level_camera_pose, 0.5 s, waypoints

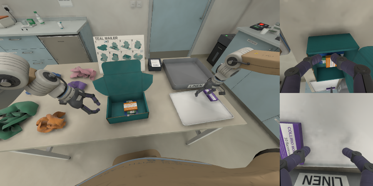R 447 522 419, -2 99 10, -99 0 -15, 64, tips 0 -40 146, 0 40 147. L -224 426 260, 40 90 17, -18 -10 98, 16, tips 0 17 146, 0 -16 146. Base. Head -10 50. Camera 558, 0 77 64, 100 0 0
R612630355498599510401500485064t500500500i500500500 L444607315540590517482490598016t500500500i500500500 B500500500 E500500

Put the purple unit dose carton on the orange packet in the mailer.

R629629358498599511401500483064 Li500499500
